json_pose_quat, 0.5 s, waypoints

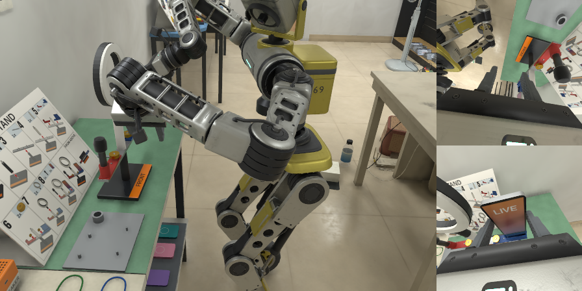R 450 -35 1082, 85 -14 -51, -16 -99 0, 69. L 397 245 1047, -8 -49 -87, 99 -16 0, 50. Base. Camera 324 1006 1472, -11 -85 -52, -99 12 1
{"right": {"position": [0.450, -0.035, 1.082], "rotation": [0.038, 0.865, -0.070, 0.496], "gripper": 0.069}, "left": {"position": [0.397, 0.245, 1.047], "rotation": [0.167, 0.736, 0.625, -0.197], "gripper": 0.050}, "base": [0.000, 0.000, 0.000]}

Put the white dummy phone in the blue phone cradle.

{"right": {"position": [0.454, -0.036, 1.070], "rotation": [0.038, 0.865, -0.069, 0.496], "gripper": 0.059}}
